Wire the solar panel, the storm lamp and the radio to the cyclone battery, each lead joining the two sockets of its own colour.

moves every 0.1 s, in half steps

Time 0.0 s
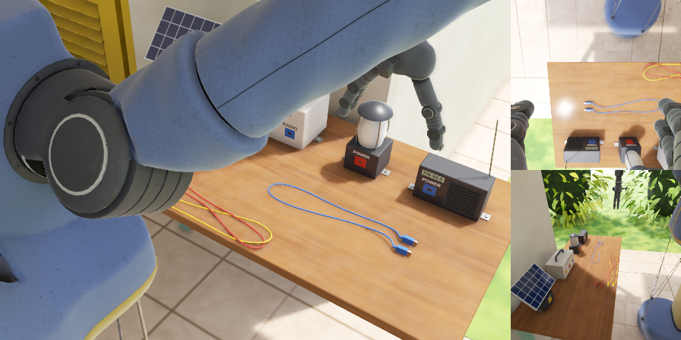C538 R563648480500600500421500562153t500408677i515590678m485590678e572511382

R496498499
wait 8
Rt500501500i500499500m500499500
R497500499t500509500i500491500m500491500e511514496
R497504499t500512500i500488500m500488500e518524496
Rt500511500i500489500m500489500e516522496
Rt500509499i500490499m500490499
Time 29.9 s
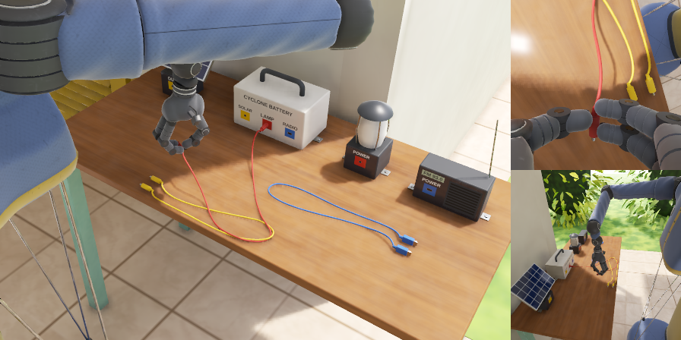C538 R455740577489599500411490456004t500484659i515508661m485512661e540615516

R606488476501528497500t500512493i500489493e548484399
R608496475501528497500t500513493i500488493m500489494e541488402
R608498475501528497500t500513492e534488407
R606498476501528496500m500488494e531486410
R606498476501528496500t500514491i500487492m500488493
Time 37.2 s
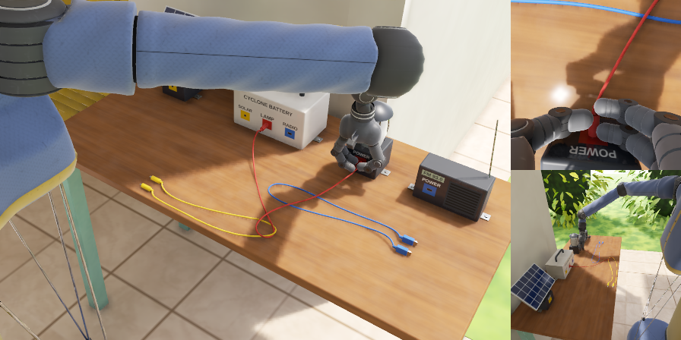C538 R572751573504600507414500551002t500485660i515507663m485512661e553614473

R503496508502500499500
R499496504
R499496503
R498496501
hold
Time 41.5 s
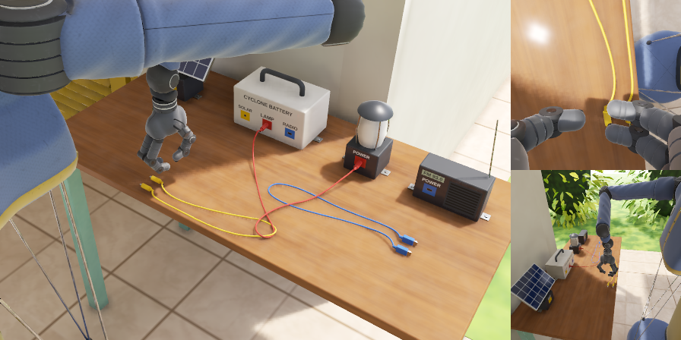C538 R444744565499600501428500431023t500477658i515522660m485522660e536616522

R432528501499468498500
R451524501499470498500
R467518502500476500500
R482510502500486500500
R492502501500494500500
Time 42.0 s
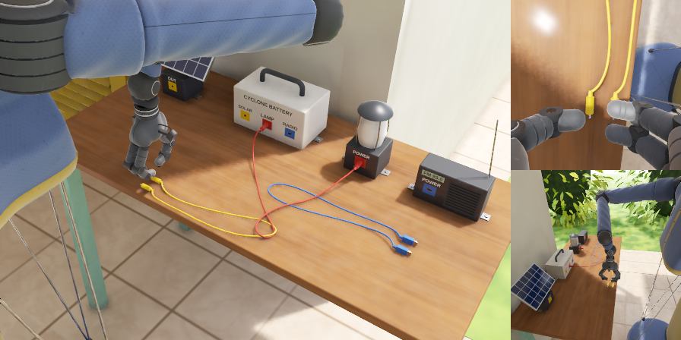C538 R435749566500600500444500417023t500477658i515522660m485522660e528622533

R497498499
hold
hold
hold
R501506502495500504500
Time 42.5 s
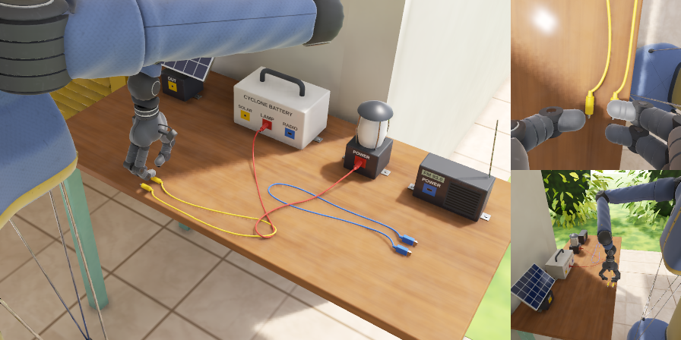C538 R435749565500600500444500417023t500477658i515522660m485522660e528622533

R503518503493502509500t500503499i500498499m500497499
R508534504491502512500t500502500i500498500m500498500
R512544504491502512500t500504498i500497499m500496499
R510540503491502512500t500499501i500501501m500500501
R503528501491502512500t500503499i500497499m500497499e511516477
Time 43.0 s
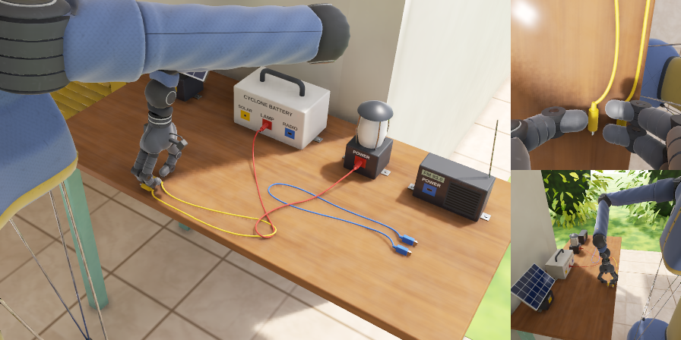C538 R437759566489599491443487419019t500479658i515520659m485519660e531628526

R498518501t500499501i500500501m500501501
R498510501
R497504499500500500500i500501501
hold
hold
Rt500499501
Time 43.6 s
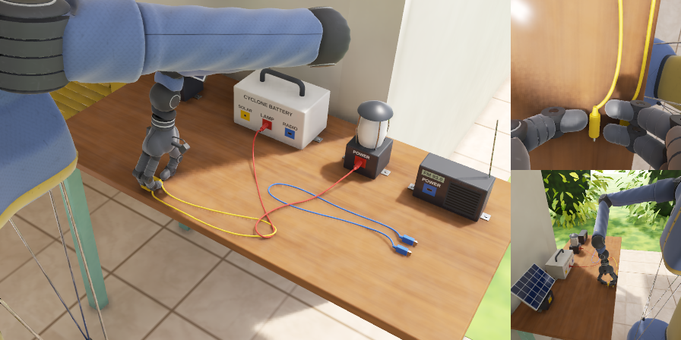C538 R437761566487599490443485419018t500479658i515520660m485520660e531630525

R498500501
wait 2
Rt500498501
hold
Rt500498502
Rt500503501i500496500m500496500
R499498498t500504501i500495500m500495500
R499496498i500495500m500495500
Rt500504500i500495500m500495500
Rt500503500i500495500m500495500
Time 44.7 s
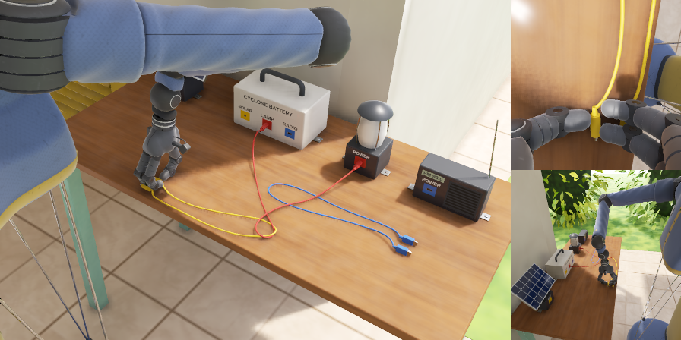C538 R438760566487599490443485419009t500483659i515515660m485515660e532629525

Rt500499500i500495500m500495500
Ri500494499m500500499
Ri500494499
Ri500494499
Ri500494499
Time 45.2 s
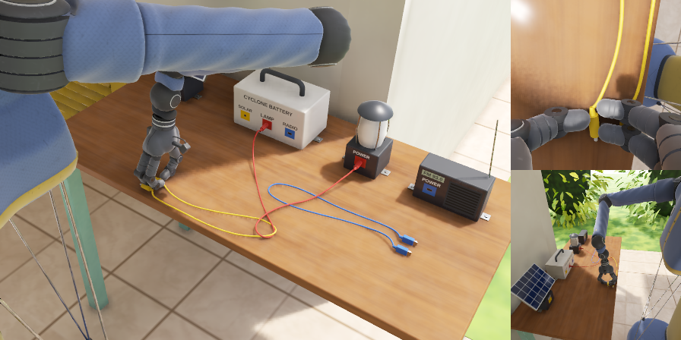C538 R438760566487599490443484419008t500482659i515510661m485514660e532629525

Ri500494499
Rt500502500i500498499
Rt500512494i500492494m500492496
Rt500521487i500484489m500484491
Rt500526482i500478484m500478487
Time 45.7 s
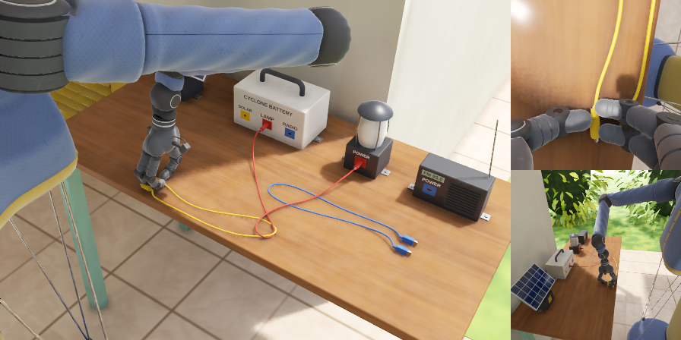C538 R438760566487599490443484419004t500484658i515508661m485514660e532629525

hold
Rt500524483m500480488
Rt500525482i500477485
Rm500479488
Ri500476484m500479487
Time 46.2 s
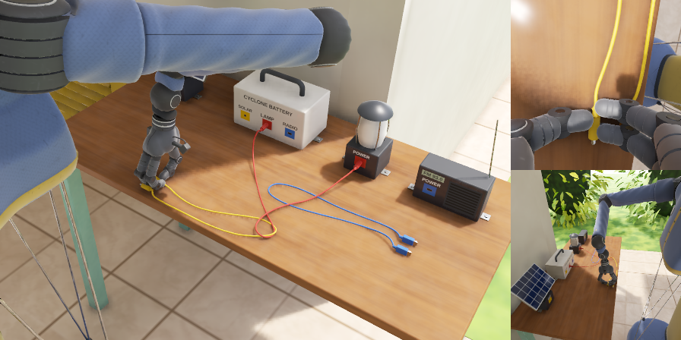C538 R438760566487599490443484419003t500485659i515508661m485512660e532629525

hold
R497496499
R497488499
R498476501500502500500
R501458504502510499500t500526481m500478487
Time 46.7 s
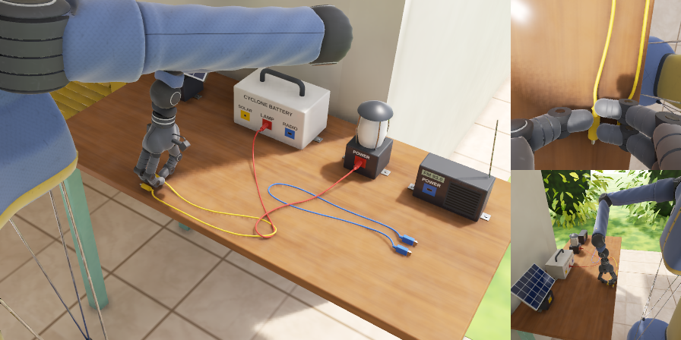C538 R438757566487599491442484420002t500485659i515508662m485512660e532628524

R507440508501522497500
R518426521503538497500
R531424538503550497500
R552438555502554495500e524458472
R564460570502556495500e518466479
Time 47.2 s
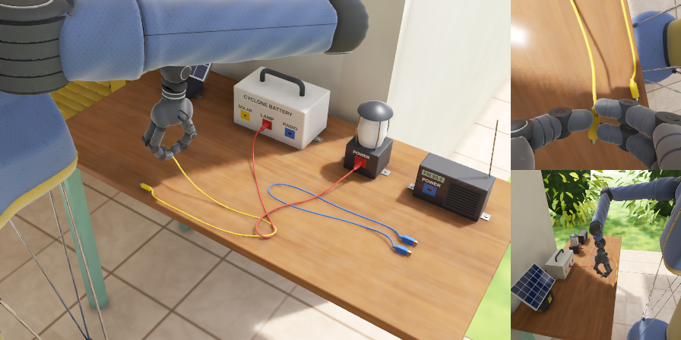C538 R447741576488599498415489449002t500486659i515508662m485512661e538618518

R572482580502556495500e513480483
R575494583502556495500
R573500582502556493500
R573502582502556493500
R571510583502556493500e492506514
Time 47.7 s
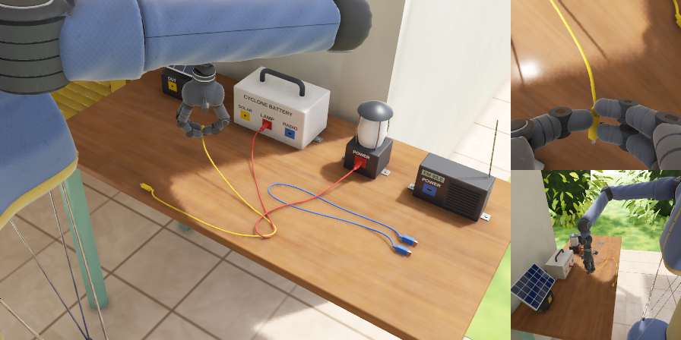C538 R467740598493600505400493499002t500485660i515508662m485512661e539617517

R568516582502554493500
R560524578501554491500
R553532570501556491500
R540534556499556492500
R528532543500552494500
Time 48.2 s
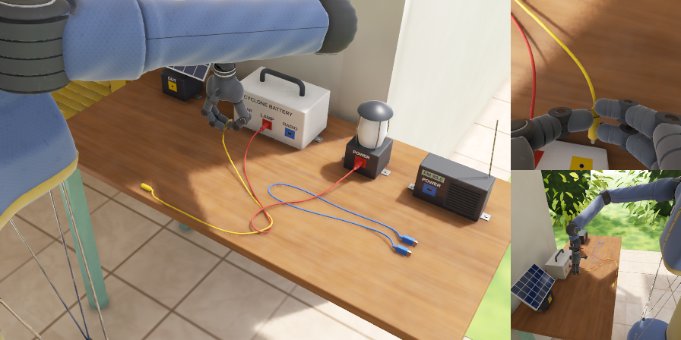C538 R482748616501600505412499548002t500485660i515508662m485512661e534622524

R515524529501532496500
R508516516501512496500e488510515
R502506506e495500508
R499500503t500526480i500475483m500478486
hold
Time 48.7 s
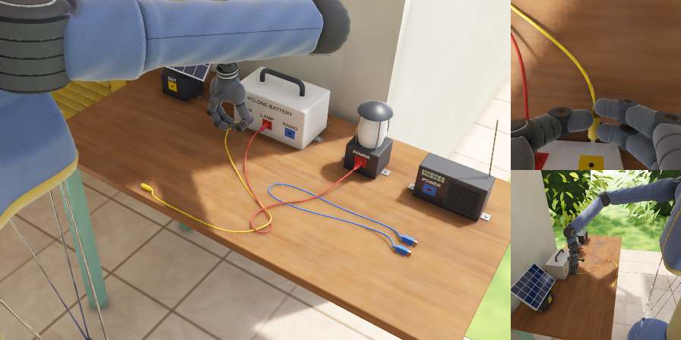C538 R484751619504600505417500556002t500485660i515507662m485512661e531624528

hold
R497498499
R498498501
R503496508498498501500
R507496514497498503500
R509496518495500504500
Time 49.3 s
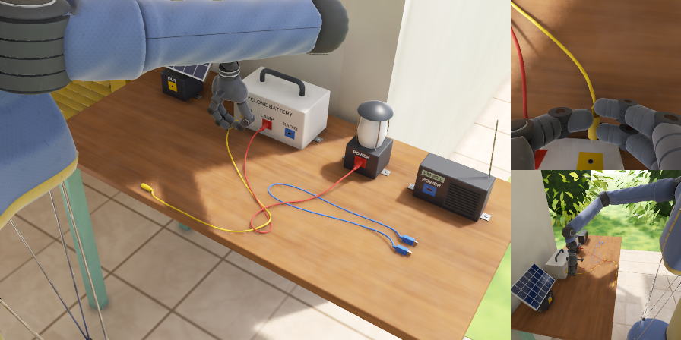C538 R486751621502600504417500556002t500485660i515507662m485512661e530624529

R511498519495500504500
R509496520
R509496520
R508496516
R507498512
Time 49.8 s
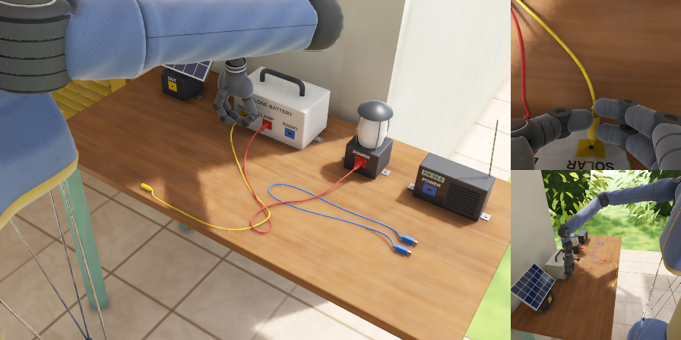C538 R489751626501600502417500556002t500485660i515507662m485512661e528624532

R506498511
R505498509
R503496508
R503496508
hold
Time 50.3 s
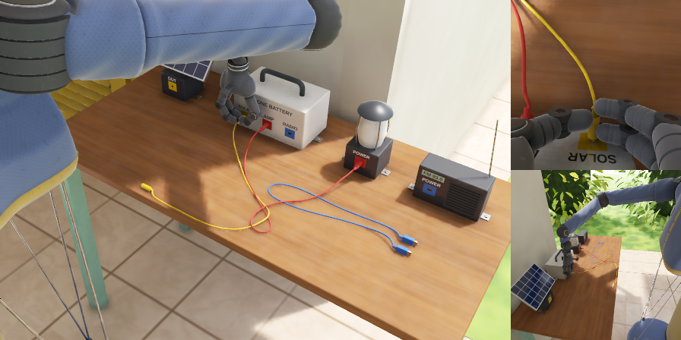C538 R490751627501600502417500556002t500485660i515507662m485511661e527624533

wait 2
R502496506
R503496509
R504496511
R507496512
R507496514
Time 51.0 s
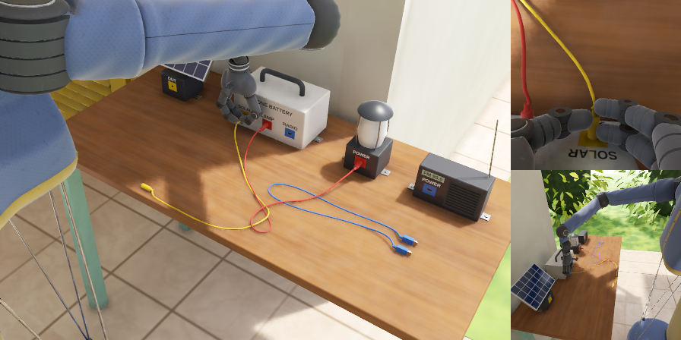C538 R491751628501600502417500556002t500485660i515507662m485511661e527625534

R507496514
R509496518
R509496520
hold
hold
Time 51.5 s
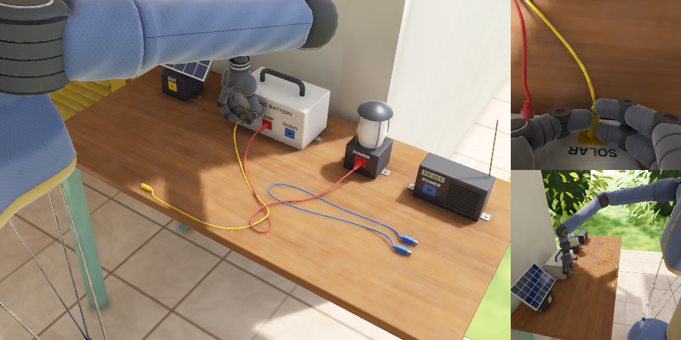C538 R491751629500600501417500556002t500485660i515507662m485511661e526625535

hold
hold
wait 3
R507496512
R503498508
R501498504
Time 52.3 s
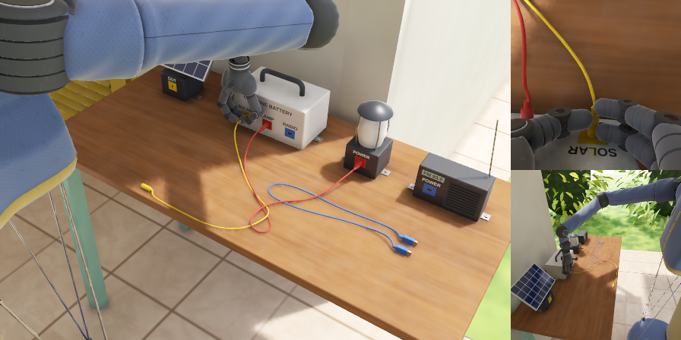C538 R491751629501600502417500556002t500485660i515507662m485511661e527625534

R499498503
R498498501
R497498499
R495498498
Rt500528479
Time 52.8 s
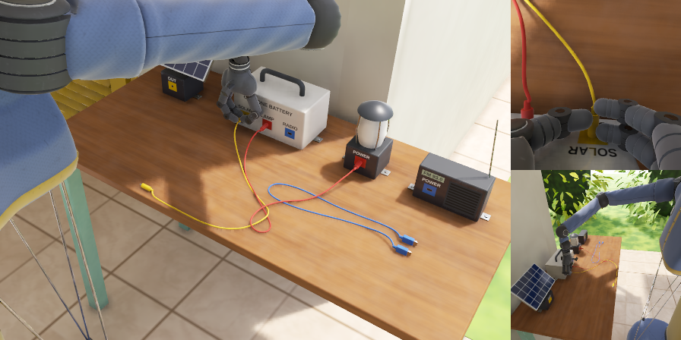C538 R491751629501600502417500556002t500485660i515507662m485511661e527625534

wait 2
Rt500525481i500478485m500480487
Rt500513490i500492492m500492493
R497498499t500498497i500509497m500506498
Rt500492499i500515498m500511499
Rt500490499i500514498m500511500
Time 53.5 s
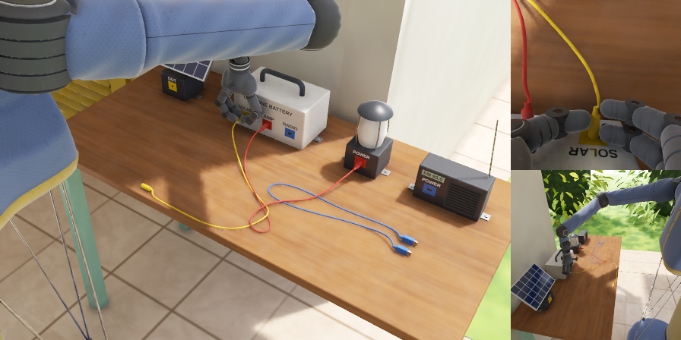C538 R491751629501600502417500556014t500481658i515517660m485517659e527625534

hold
Rt500497500i500503500m500503500
hold
R494490496t500501500m500499500e499490504
R490478491t500501500e504486499
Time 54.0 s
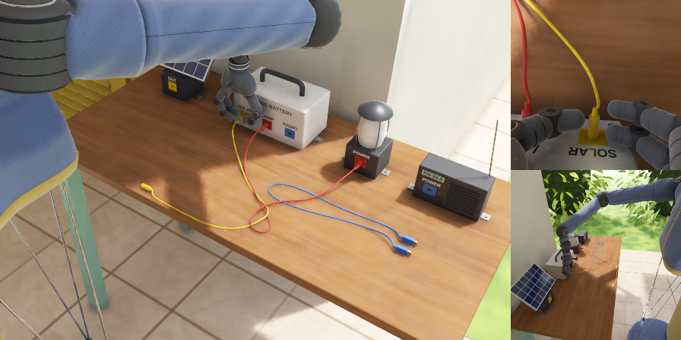C538 R491750628501600502417500556024t500476658i515522660m485522660e527624534

R484460478
R472444459
R457444441500492500500
R443456425498476501500
R433474416498462501500e520482473
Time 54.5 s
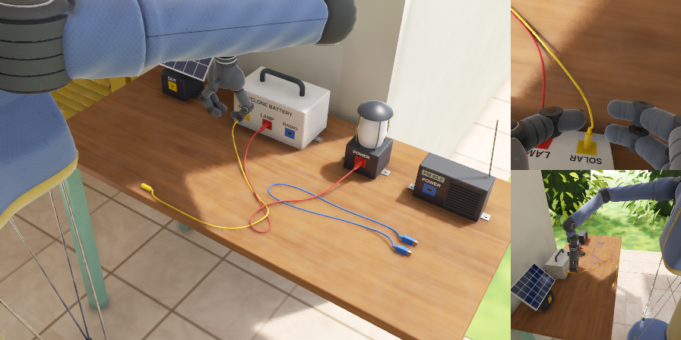C538 R481738614501600502411500546023t500477658i515522660m485522660e533618527

R428486413498454501500
R424496415497450499500e512488485
R420502416498448501500e500466506
R421502418496448501500e498464511
R422500415496446501500e496484508
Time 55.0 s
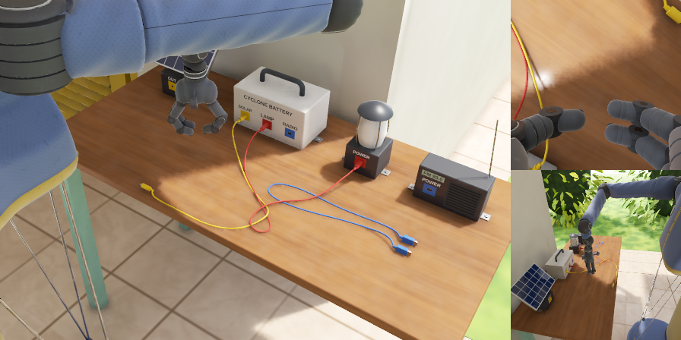C538 R461738593500600502400500502023t500477658i515522660m485522660e535611525

R424502415498446501500e497502503
R424504415498448501500e493506509
R422506415498448501500
R423508417498448501500
R427516422498448501500
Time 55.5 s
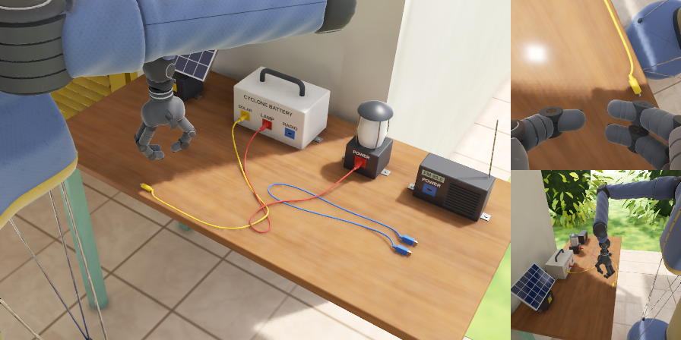C538 R442740571500600502410501456023t500477658i515522660m485522660e533613529

R434524430497450499500e480526527
R445532441497450499500e476528528
R456532456498448501500
R469526467498454501500
R479518478500464500500
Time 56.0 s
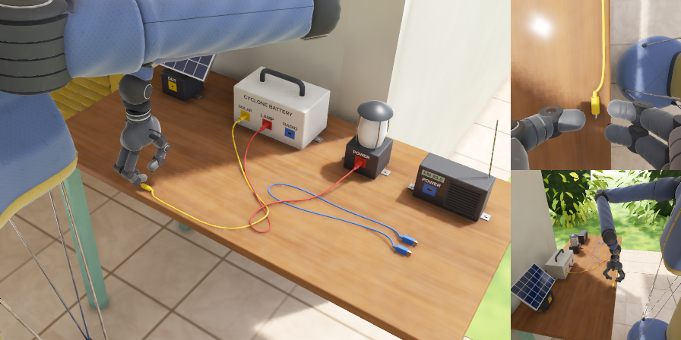C538 R430748558500600500438500421023t500477658i515522660m485522660e527620535

R487510488500478500500
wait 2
R497498499500500500500
R497498499
hold
R500502500t500501500m500499500
